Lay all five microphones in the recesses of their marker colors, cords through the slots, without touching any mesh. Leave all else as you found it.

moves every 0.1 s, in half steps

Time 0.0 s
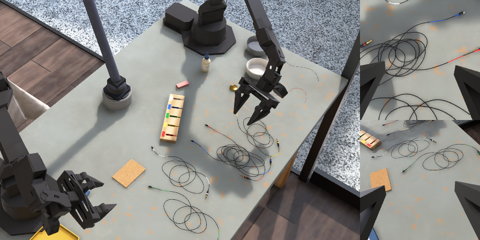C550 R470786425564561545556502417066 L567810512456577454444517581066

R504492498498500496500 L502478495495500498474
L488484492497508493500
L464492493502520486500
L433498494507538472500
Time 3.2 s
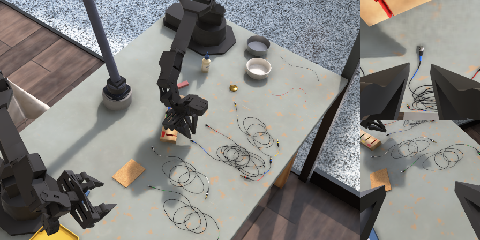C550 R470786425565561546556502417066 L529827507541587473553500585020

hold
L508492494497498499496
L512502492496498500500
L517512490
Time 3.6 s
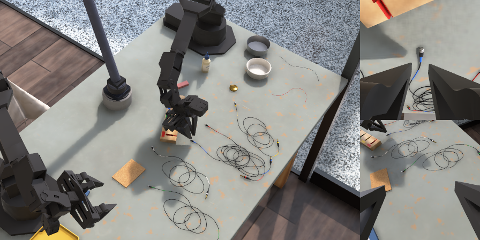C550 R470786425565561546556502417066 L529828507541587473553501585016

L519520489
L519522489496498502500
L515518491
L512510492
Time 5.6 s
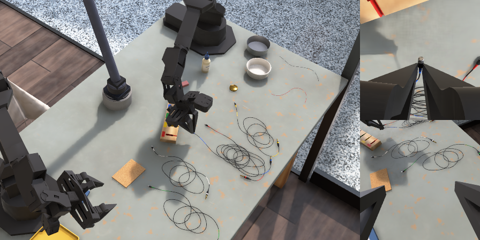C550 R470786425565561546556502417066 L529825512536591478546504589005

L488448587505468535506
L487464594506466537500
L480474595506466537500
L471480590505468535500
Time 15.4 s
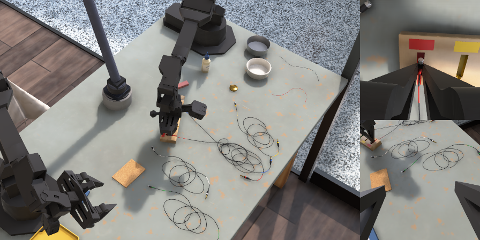C550 R470786425565561546556502417066 L511829510507600499512500599004

hold
hold
L495490498496500502510
L495490498496500502509
hold
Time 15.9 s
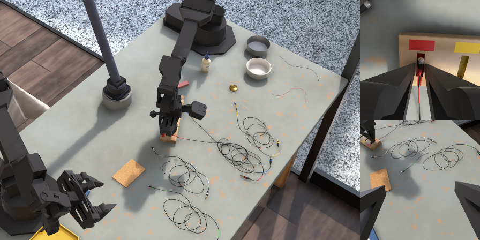C550 R470786425565561546556502417066 L511829510507600498512501599013

hold
hold
hold
hold
L508460503493504499500
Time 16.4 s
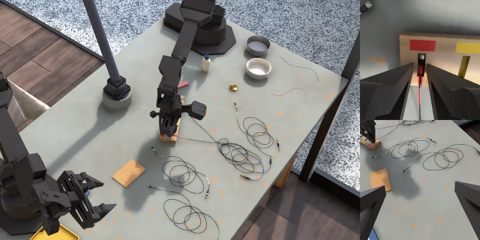C550 R470786425565561546556502417066 L511829510507600498512501599013

L526434508490510498500
L554424526486528493500
L581424537480546490507
L603444551475558485500
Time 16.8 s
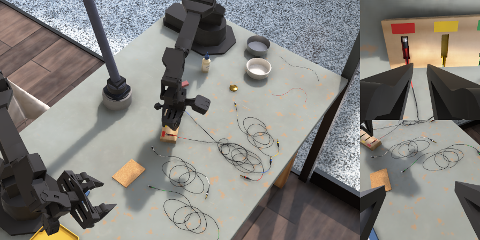C550 R470786425565561546556502417066 L516824514510599494526503597017

L614462560475562483500
L614474564476564482500
L612478565476564482500
L610482566476564482500
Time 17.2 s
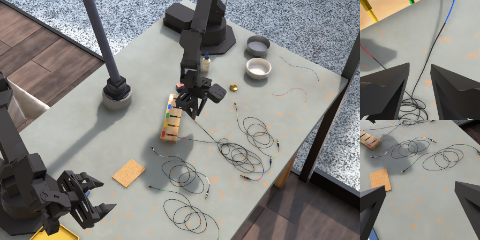C550 R470786425565561546556502417066 L534823525514597480559507580020

L608486567476564482500
L604490566478564481500
L598494565479560483500
L589496558480554485500
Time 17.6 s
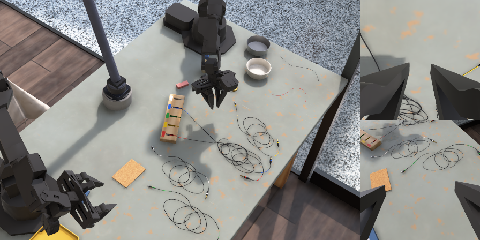C550 R470786425565561546556502417066 L550824536513593467586506551020

L579496551481546487500
L568496541482538491500
L555496534485530492500
L544496524489520494500
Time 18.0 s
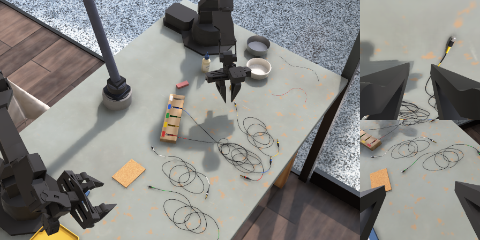C550 R470786425565561546556502417066 L561826544509590457596503527020

L534494517489512496500
L528492513492506497500
L524490509493502499500
L518488505
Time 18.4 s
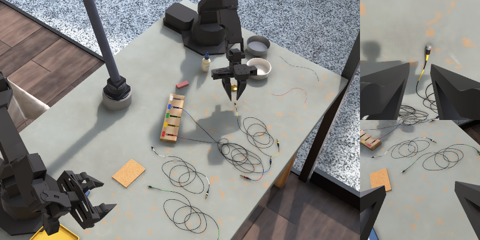C550 R470786425565561546556502417066 L566827547508589455598501520020

hold
hold
hold
L508498490495500498496
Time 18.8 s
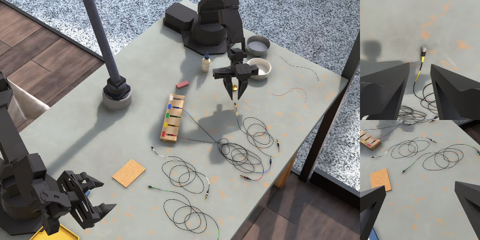C550 R470786425565561546556502417066 L567827548508589455598502521020

L511510482495502498500
L515522480
L514524483
L514516483496500500500
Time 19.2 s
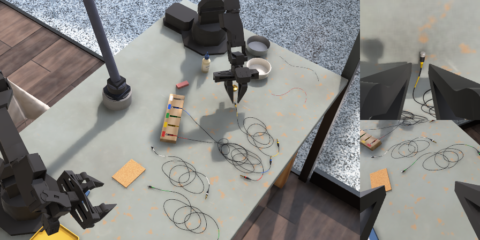C550 R470786425565561546556502417066 L567831547507589455598502519016

L509506482
hold
L508494485
hold
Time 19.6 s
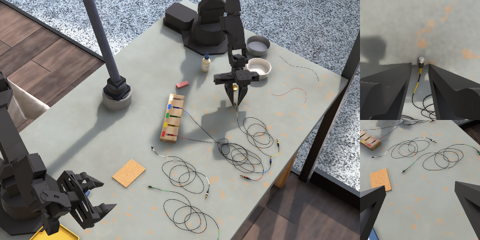C550 R470786425565561546556502417066 L567833546507589454598502518016

hold
L508492485495498498497
L508490485
L511490486495498498497
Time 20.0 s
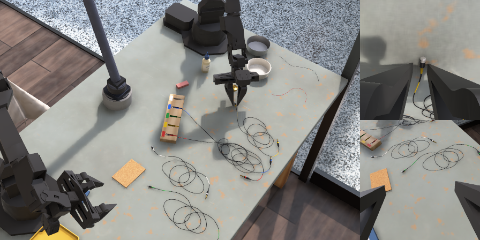C550 R470786425565561546556502417066 L567833546507589454598502518014

L511490486
L511490486495498498497
hold
L514490487497498497497
